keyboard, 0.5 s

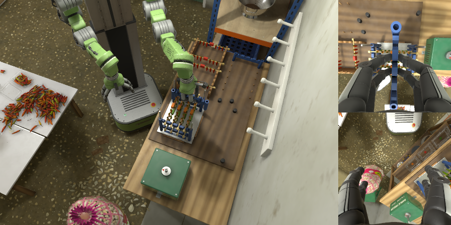R -268 1118 689, 0 100 0, 92 0 38, 126, tips 18 -74 147, 18 74 147, -18 74 147, -18 -74 147. L 101 1061 624, 20 98 -7, -37 1 -93, 6, tips 18 12 146, 18 -11 146, -18 -11 146, -18 11 146. Base. Camera 1373, -1 89 46, 100 1 0

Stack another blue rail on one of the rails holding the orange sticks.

R> a1 s1 L> a57 r5 s55 x6
